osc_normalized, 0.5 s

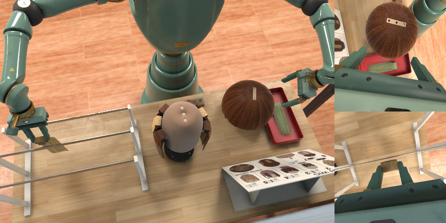R 510 -598 309, 33 0 -94, 0 -100 1, 37. L 480 364 236, -19 -46 -87, -93 38 0, 110. Base. Camera 920 -231 1205, -42 9 -90, 20 98 0

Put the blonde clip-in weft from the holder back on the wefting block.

[-0.056, 0.455, 0.008, 0.000, 0.000, 0.000, 0.99, 0.000, 0.000, 0.000, 0.000, 0.000, 0.000, -1.00, 0.000, 0.000, 0.000]
